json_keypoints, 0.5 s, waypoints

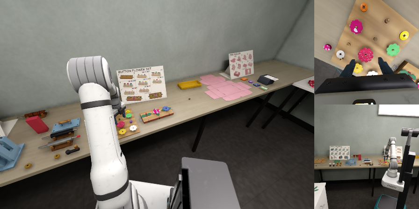R 269 -478 75, 0 0 -100, -39 -92 0, 69. Base. Head -82 39. Camera -65 66 684, 10 -77 -63, -99 -13 0
{"arm": {"points": [269.7, -477.9, 194.9, 286.4, -436.7, 75.0, 251.9, -518.6, 74.9]}, "base": [0.0, 0.0, 0.000], "head": [-1.439, 0.683]}

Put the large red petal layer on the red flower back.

{"arm": {"points": [273.8, -475.3, 186.1, 291.2, -433.3, 66.3, 257.0, -516.2, 65.8]}, "base": [0.8, 0.0, 0.000]}
